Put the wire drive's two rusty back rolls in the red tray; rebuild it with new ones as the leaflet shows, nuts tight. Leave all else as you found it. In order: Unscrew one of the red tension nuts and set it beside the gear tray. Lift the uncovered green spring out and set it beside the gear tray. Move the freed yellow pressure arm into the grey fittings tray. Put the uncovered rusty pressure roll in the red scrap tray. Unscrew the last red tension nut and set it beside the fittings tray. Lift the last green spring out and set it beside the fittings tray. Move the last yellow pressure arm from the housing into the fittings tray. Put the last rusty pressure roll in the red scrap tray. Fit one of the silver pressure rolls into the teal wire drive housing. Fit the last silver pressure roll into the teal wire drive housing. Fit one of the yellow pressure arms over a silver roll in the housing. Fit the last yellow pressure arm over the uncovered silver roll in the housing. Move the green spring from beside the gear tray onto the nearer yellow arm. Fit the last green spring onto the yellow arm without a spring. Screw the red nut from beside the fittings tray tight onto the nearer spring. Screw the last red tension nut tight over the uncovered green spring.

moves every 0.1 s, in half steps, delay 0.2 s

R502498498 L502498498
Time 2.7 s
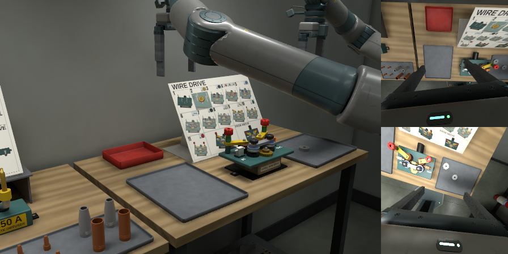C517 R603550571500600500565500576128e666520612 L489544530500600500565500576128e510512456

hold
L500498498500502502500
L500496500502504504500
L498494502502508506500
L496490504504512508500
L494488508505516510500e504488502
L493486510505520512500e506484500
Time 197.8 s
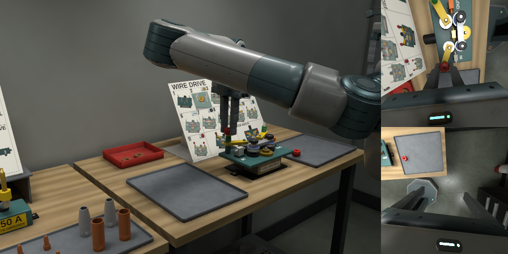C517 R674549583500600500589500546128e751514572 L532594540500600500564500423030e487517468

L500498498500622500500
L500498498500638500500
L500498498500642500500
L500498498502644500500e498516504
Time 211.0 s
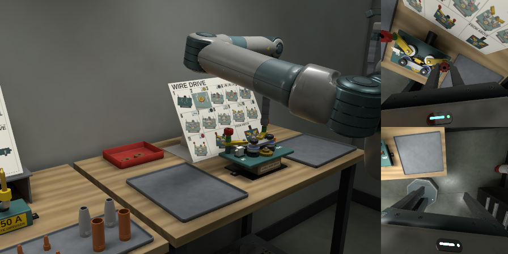C517 R674549583500600500589500546128e751514572 L567594569500600500533500594030e509525508

L500504498500638500500
L500504498500640500500e500518504
L500504498500640500500
L500504498500640500500
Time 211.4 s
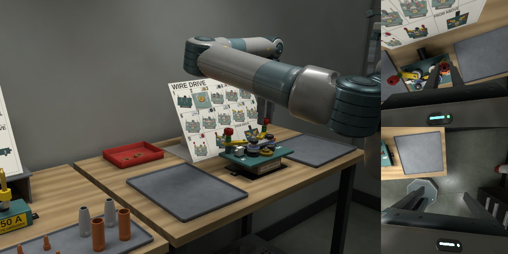C517 R674549583500600500589500546128e751514572 L567594569500600500590500544030e508528508

L500504498500634500500
L500504496500608500500
L500504496500574500515
L500504498500542500511
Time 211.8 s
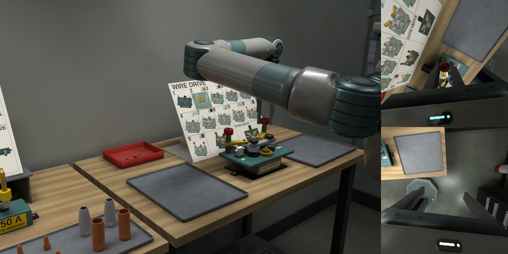C517 R674549583500600500589500546128e751514572 L567594569500600500595500469030e508531508

L500502498
hold
L498496496500494500500
L498498496500454500500
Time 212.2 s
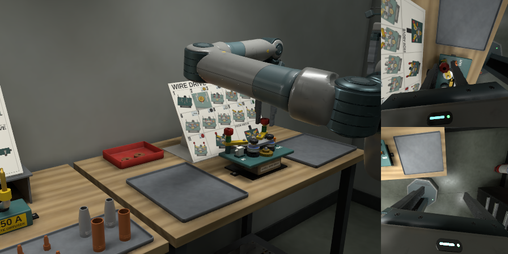C517 R674549583500600500589500546128e751514572 L567595570500600500584500446041e508532508

L498498496500408500500e502486500
L500498498500374500500
L500498498500360500500
L500498498500356500500
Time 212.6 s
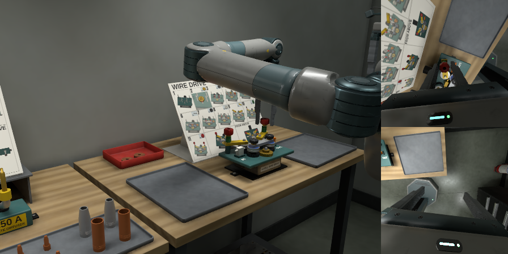C517 R674549583500600500589500546128e751514572 L567595569500600500597500474041e508532508

L498498498500354500500e504482500
L500498498500354500500
L500498496500352500500
L500498496500352500500
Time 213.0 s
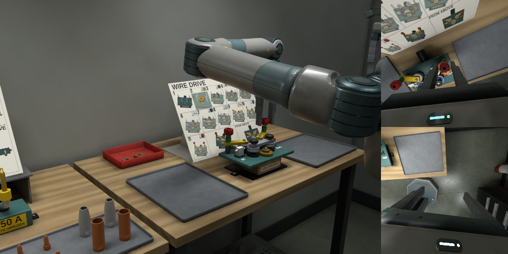C517 R674549583500600500589500546128e751514572 L567594570500600500585500552041e508529508

L500498496500352500500
L500498498500354500500e504484500
L500498498500354500500
L500498498502354500500
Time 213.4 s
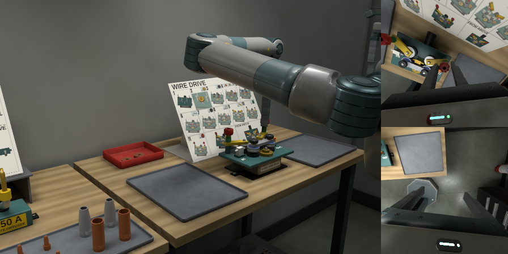C517 R674549583500600500589500546128e751514572 L567594569500600499518501598041e509526508

L500498496502352500500e504478498
L498498496502352500500
L498498496500352500500
L500498498500354500500e508476500
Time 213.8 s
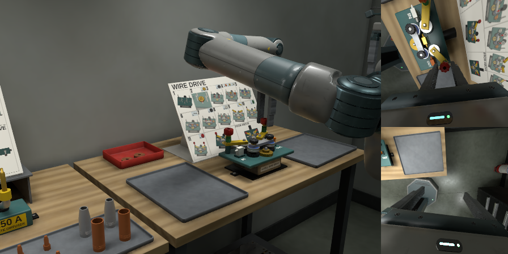C517 R674549583500600500589500546128e751514572 L567594569500600500439500579041e509522507

L500498498500354500500
L500498498500354500500
L500498498500354500500
L500498496500354500500e510474499
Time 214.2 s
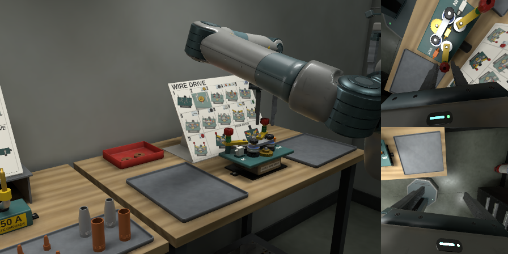C517 R674550583500600500589500546128e751514572 L567594570500600500400500508041e510518507

L498498498500352500500
L498498498500352500500
L500498498500352500500e514468499
L500498498500354500500
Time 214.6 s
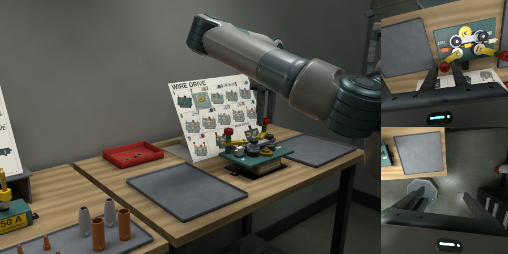C517 R674549583500600500589500546128e751514572 L567594569500600500427500432041e511514506

L500498496500354500500
L500498496500354500500
L498498496500360500500
L500498498500400500500
